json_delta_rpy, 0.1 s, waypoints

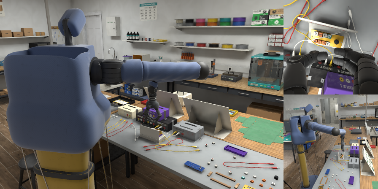R 602 -383 143, 2 0 -100, 30 96 1, 14, tips 0 -19 159, 15 18 160, -15 18 160. Base. Camera -1071 -642 890, 93 19 -30, 20 -98 -1

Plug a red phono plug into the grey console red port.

{"arm": {"position": {"x": -31.4, "y": 9.0, "z": 13.7}, "rotation": {"roll": 0.1, "pitch": 0.5, "yaw": 20.5}, "grip": 0.10, "thumb": {"thumb_x": 0.0, "thumb_y": 0.0, "thumb_z": 0.3}, "index": {"index_x": 0.0, "index_y": 0.0, "index_z": 0.1}, "middle": {"middle_x": 0.0, "middle_y": 0.0, "middle_z": 0.1}}, "base": {"forward": 0.0, "left": -0.1, "turn_left": 0.0}}
